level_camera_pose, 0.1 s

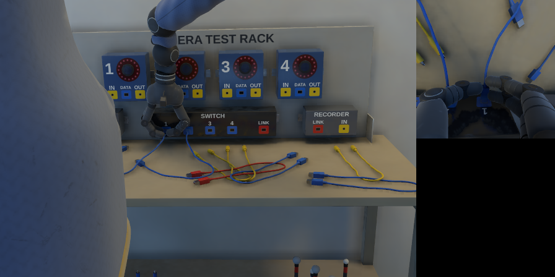R -149 445 1455, -8 99 14, -100 -9 5, 6, tips 0 -17 159, 15 8 160, -15 15 161. Camera 1294, -1 30 95, 100 3 0
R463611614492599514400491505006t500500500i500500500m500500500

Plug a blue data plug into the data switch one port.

R463611614492599514400491505000t500517489i500486492m500485492
